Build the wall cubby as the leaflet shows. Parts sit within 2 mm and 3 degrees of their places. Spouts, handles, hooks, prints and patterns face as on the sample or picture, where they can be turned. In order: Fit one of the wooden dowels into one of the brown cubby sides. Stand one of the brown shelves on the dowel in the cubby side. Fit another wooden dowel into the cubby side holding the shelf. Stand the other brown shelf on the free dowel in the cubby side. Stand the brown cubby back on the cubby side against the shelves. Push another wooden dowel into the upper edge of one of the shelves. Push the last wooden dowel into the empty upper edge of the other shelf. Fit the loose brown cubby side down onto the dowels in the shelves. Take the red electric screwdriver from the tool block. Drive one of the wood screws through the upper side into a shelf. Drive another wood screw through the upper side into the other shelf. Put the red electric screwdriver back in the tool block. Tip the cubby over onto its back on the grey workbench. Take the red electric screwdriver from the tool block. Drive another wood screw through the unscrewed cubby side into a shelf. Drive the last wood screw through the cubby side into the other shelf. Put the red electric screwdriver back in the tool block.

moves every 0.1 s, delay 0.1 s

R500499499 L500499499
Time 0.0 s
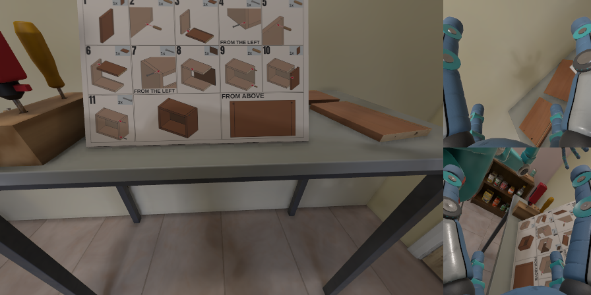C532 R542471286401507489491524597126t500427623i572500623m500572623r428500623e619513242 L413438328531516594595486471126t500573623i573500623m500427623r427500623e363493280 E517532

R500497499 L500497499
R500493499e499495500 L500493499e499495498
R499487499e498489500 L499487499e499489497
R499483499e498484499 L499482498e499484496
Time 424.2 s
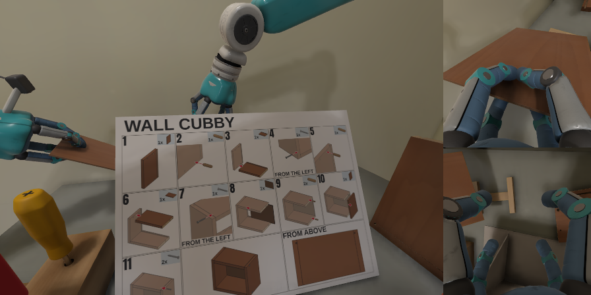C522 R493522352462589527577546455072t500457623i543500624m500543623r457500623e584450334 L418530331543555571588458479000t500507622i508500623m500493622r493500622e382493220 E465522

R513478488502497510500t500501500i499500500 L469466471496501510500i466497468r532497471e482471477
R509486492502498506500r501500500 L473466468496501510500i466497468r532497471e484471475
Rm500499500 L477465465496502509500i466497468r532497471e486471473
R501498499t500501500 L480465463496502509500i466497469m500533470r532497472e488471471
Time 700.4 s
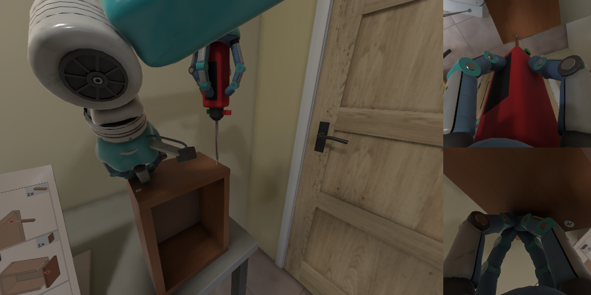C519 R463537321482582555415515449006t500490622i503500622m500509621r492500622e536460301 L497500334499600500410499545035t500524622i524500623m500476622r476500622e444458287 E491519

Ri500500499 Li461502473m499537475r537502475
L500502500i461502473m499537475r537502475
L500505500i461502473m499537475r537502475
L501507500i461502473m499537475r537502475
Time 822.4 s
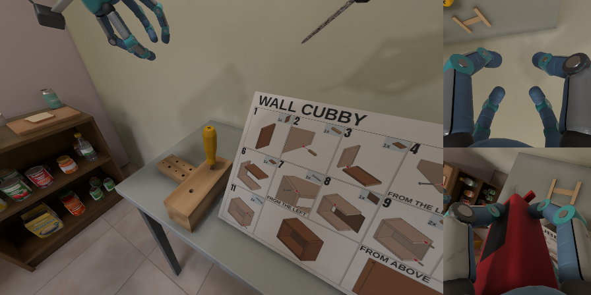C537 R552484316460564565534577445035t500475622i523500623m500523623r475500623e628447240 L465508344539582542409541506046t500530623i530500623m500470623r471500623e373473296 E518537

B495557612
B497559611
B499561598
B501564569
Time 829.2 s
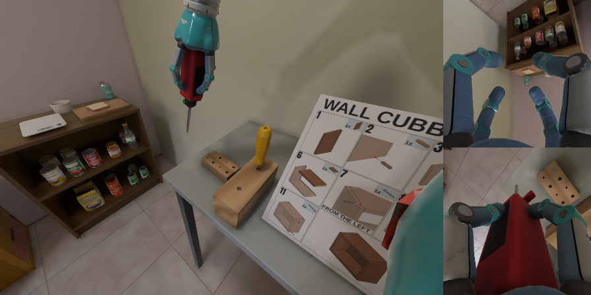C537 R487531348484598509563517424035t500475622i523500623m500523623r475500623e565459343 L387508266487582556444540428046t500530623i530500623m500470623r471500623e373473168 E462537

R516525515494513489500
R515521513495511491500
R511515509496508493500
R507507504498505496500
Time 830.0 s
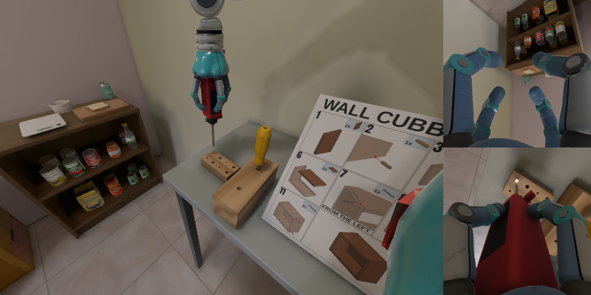C537 R494542354500600501549501413035t500475622i523500623m500523623r475500623e561464344 L387508266487582556444540428046t500530623i530500623m500470623r471500623e373473167 E462537

R500503499
R500510500
R501512500 L501498499
R501510499
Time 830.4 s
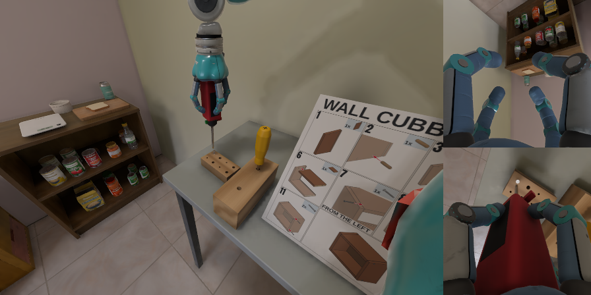C537 R494545355500600501550501413035t500475622i523500623m500523623r475500623e560467344 L387508266487582556444540428046t500530623i530500623m500470623r471500623e373473167 E462537

R500507499e497502500
R500506499e497501500
R502507499
hold
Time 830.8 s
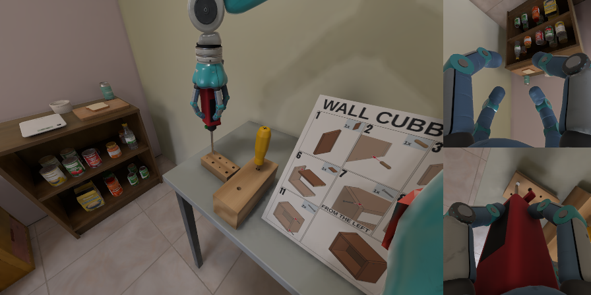C536 R493548355499600502550502413035t500475622i523500623m500523623r475500623e559467345 L387508266487582556444540428046t500530623i530500623m500470623r471500623e373473168 E462537

hold
hold
hold
R502498499
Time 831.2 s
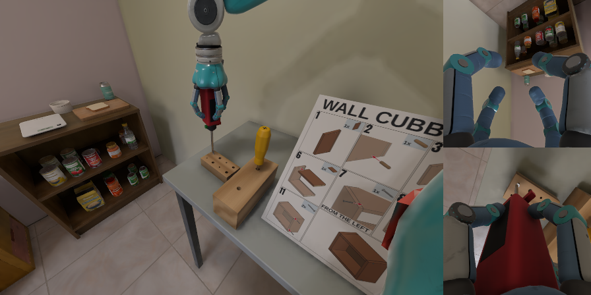C536 R493548355499600503549503413035t500475622i523500623m500523623r475500623e559467345 L387508266487582556444540428046t500530623i530500623m500470623r471500623e373473168 E462537

R503489499
R501480500
R500474499
R501476498
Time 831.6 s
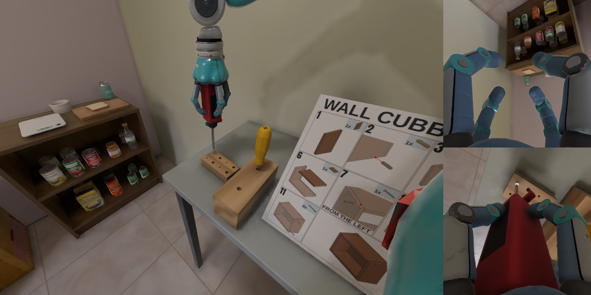C537 R494543355500600502550501413035t500475622i523500623m500523623r475500623e561464344 L387508266487582556444540428046t500530623i530500623m500470623r471500623e373473167 E462537

R501480499
R500488499
hold
hold
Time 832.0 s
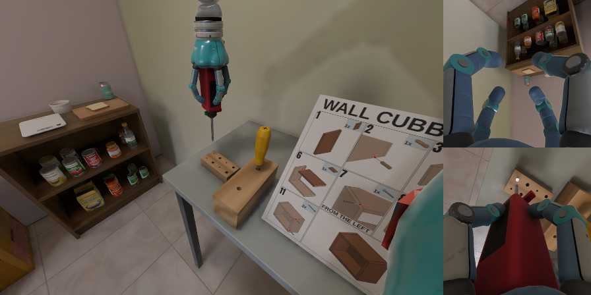C537 R494537355500600501550501413035t500475622i523500623m500523623r475500623e562462344 L387508266487582556444540428046t500530623i530500623m500470623r471500623e373473167 E462537

R501505499
R501513500
R502516500
R501513499
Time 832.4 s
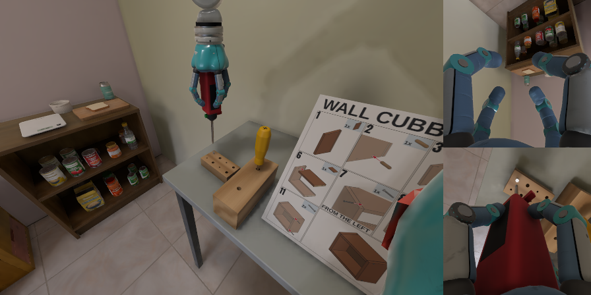C537 R494541355500600501550501413035t500475622i523500623m500523623r475500623e561465344 L387508266487582556444540428046t500530623i530500623m500470623r471500623e373473167 E462537

R501506499
hold
hold
hold
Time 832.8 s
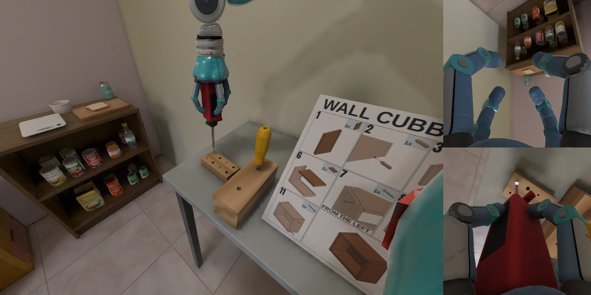C537 R494544355500600501550501413035t500475622i523500623m500523623r475500623e561466344 L387508266487582556444540428046t500530623i530500623m500470623r471500623e373473167 E462537

hold
hold
hold
hold
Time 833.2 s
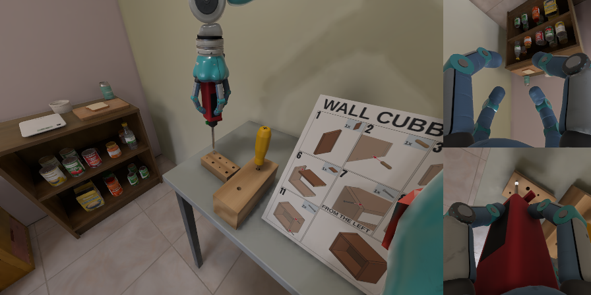C537 R494544355500600501550501413035t500475622i523500623m500523623r475500623e561466344 L387508266487582556444540428046t500530623i530500623m500470623r471500623e373473167 E462537

R500504500e497500500
R500510500
R500512499
R501510499
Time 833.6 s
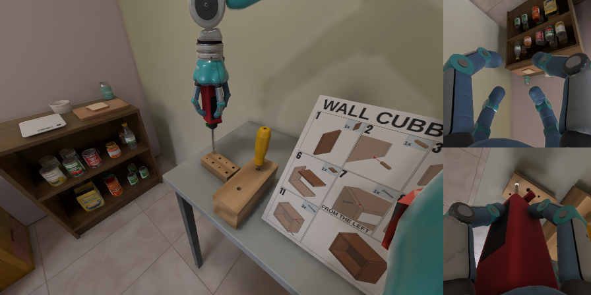C537 R494548355500600502549502413035t500475622i523500623m500523623r475500623e560467344 L387508266487582556444540428046t500530623i530500623m500470623r471500623e373473167 E462537

R502507498
R502507499
hold
hold
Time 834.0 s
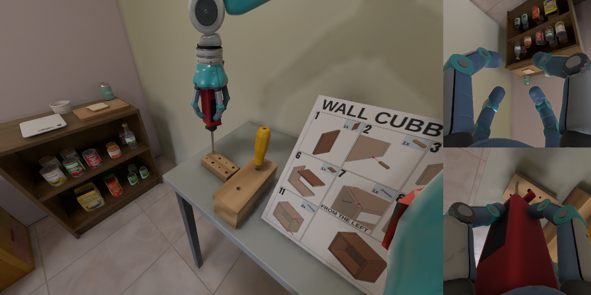C536 R494548355500600502550502413035t500475622i523500623m500523623r475500623e560468344 L387509266487582556444540428046t500530623i530500623m500470623r471500623e373473168 E462537

hold
R502497500
R502488500
R501479500
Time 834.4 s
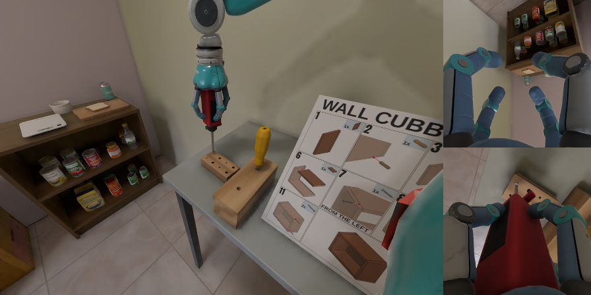C537 R494548355500600501550501413035t500475622i523500623m500523623r475500623e560467344 L387508266487582556444540428046t500530623i530500623m500470623r471500623e373473167 E462537

R500474498
R500476498
R501480499
R500487500
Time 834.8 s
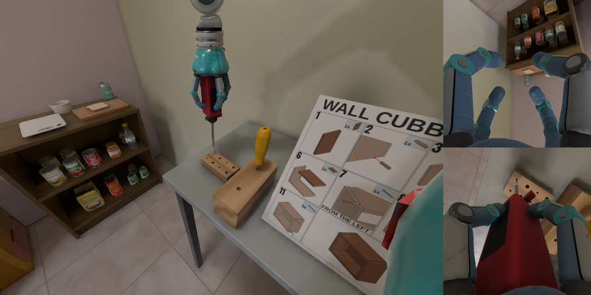C536 R494539355500600502550502413035t500475622i523500623m500523623r475500623e562462344 L387508266487582556444540428046t500530623i530500623m500470623r471500623e373473167 E462537

hold
hold
R501498499
hold
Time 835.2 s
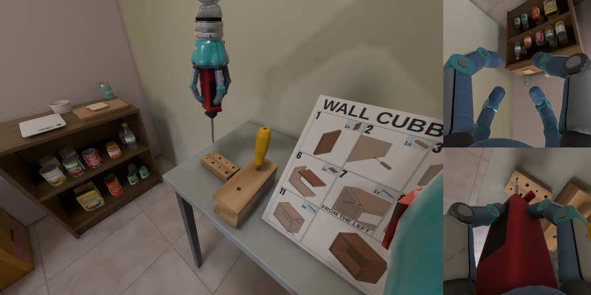C537 R494537355500600501550501413035t500475622i523500623m500523623r475500623e562462344 L387508266487582556444540428046t500530623i530500623m500470623r471500623e373473167 E462537

hold
hold
R501498499
hold
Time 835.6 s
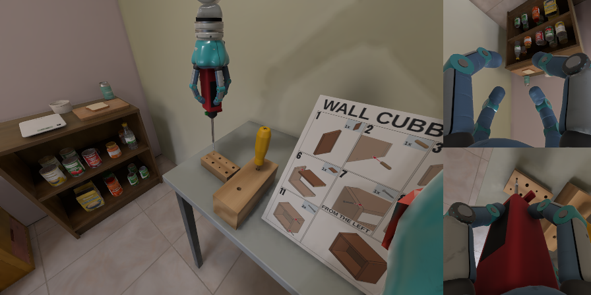C537 R494537355500600501550501413035t500475622i523500623m500523623r475500623e562462344 L387508266487582556444540428046t500530623i530500623m500470623r471500623e373473167 E462537

hold
hold
R503484500504499503500
R505469500507498505500e516482497
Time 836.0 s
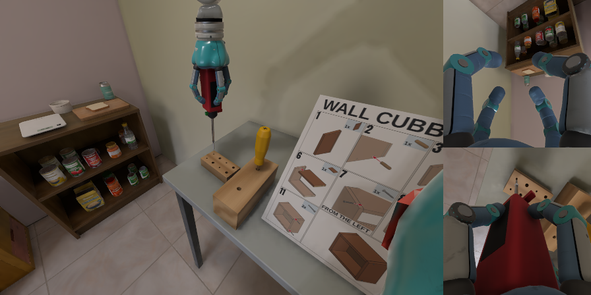C537 R494537355500600502550502413035t500475622i523500623m500523623r475500623e564461344 L387508266487582556444540428046t500530623i530500623m500470623r471500623e373473167 E462537

R507455500510497507500e523474494
R509448501512497508500e529472491
R509445501512497509500
R509444501512497509500
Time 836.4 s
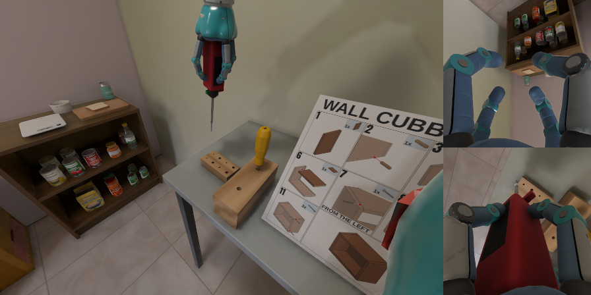C536 R497518356488598518552521417035t500475622i523500623m500523623r475500623e575450340 L387508266487582556444540428046t500530623i530500623m500470623r471500623e373473167 E462537

R510444501513497508500
R509445501513497508500
R509446501513497509500
R509449501512497508500
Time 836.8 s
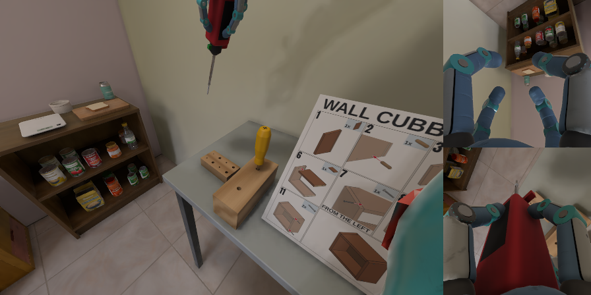C536 R500494357475590535552543426035t500475622i523500623m500523623r475500623e587443334 L387508266487582556444540428046t500530623i530500623m500470623r471500623e373473167 E462537

R507458501510497506500
R505469501507498505500
R503483500
hold
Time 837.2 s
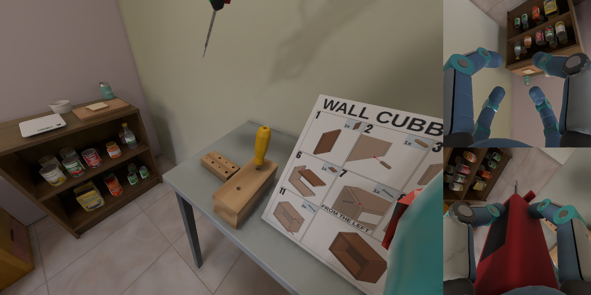C536 R503478358465582546549557435035t500475622i523500623m500523623r475500623e593440331 L387508266487582556444540428046t500530623i530500623m500470623r471500623e373473167 E462537

R500498499500500500500
hold
hold
hold
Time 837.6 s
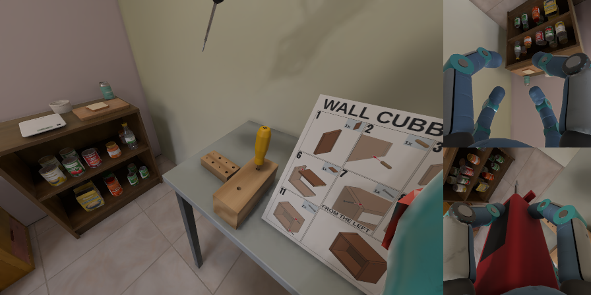C537 R503478358465582546549557435035t500475622i523500623m500523623r475500623e593440331 L387508266487582556444540428046t500530623i530500623m500470623r471500623e373473167 E462537

B497500498
B488500492
B475500483
B463501472
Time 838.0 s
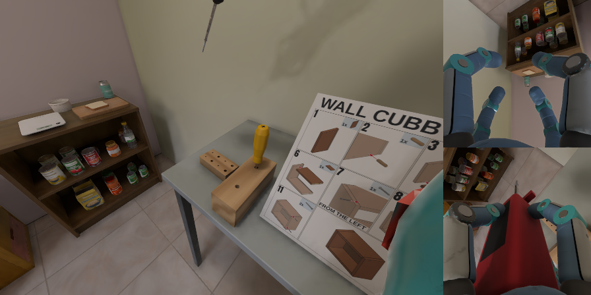C537 R503479358466582545550557434035t500475622i523500623m500523623r475500623e592440332 L387509266487582556444540428046t500530623i530500623m500470623r471500623e373473167 E462537

R506495494 B453502462
L503497498 B444501456
L501499500 B439501451
B438501447
